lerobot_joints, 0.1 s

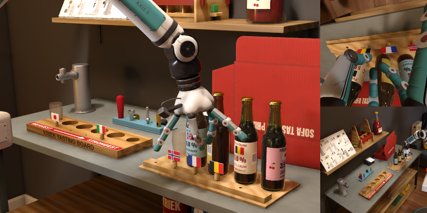R joints 40 36 98 -4 34 -53, 523 -399 122, 13 -17 -98, 95 29 8, 22, tips 0 -19 146, 112 -37 129, 11 15 147, -11 15 146, -112 -37 129. Torso joints 712. Camera -522 -933 510, 82 52 -24, 53 -85 -2
{"j1.pos": 39.8, "j2.pos": 36.2, "j3.pos": 97.6, "j4.pos": -4.4, "j5.pos": 34.2, "j6.pos": -52.8, "grip.pos": 14, "thumb_x.pos": 0.0, "thumb_y.pos": -19.0, "thumb_z.pos": 146.3, "index_x.pos": 112.5, "index_y.pos": -36.7, "index_z.pos": 129.3, "middle_x.pos": 11.3, "middle_y.pos": 15.3, "middle_z.pos": 146.6, "ring_x.pos": -11.2, "ring_y.pos": 14.9, "ring_z.pos": 146.1, "little_x.pos": -112.3, "little_y.pos": -36.6, "little_z.pos": 129.4, "t1.pos": 712.1}

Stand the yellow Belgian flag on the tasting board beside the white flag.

{"j1.pos": 41.6, "j2.pos": 41.9, "j3.pos": 90.3, "j4.pos": -5.8, "j5.pos": 37.9, "j6.pos": -53.9, "grip.pos": 14, "thumb_x.pos": 0.0, "thumb_y.pos": -18.5, "thumb_z.pos": 146.5, "index_x.pos": 112.2, "index_y.pos": -36.3, "index_z.pos": 129.5, "middle_x.pos": 11.1, "middle_y.pos": 15.4, "middle_z.pos": 146.0, "ring_x.pos": -11.4, "ring_y.pos": 15.2, "ring_z.pos": 146.2, "little_x.pos": -112.9, "little_y.pos": -36.7, "little_z.pos": 128.8, "t1.pos": 712.1}
